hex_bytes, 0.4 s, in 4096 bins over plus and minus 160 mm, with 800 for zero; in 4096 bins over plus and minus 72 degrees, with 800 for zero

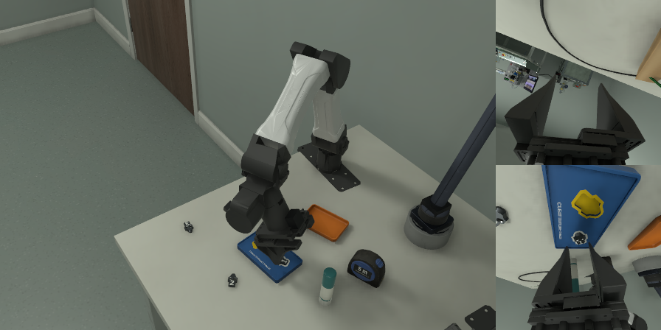R 68 851 669, 41 88 -23, 48 0 88, 35. L 309 765 347, -74 61 -30, 51 21 -83, 75. Camera 1685, 0 67 75, 100 0 0

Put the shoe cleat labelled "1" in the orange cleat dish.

80C80B8687EB7FF7EA88E800800800800800800000
